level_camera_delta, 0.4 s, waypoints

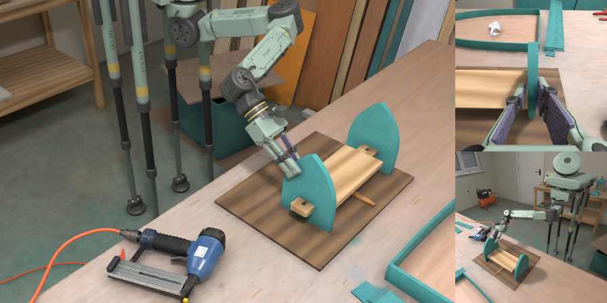R 163 735 937, 57 63 -52, -67 0 -74, 20. Base. Camera 884, 0 59 80, 100 0 0

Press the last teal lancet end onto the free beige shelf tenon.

R499501500500500500516 B500500500
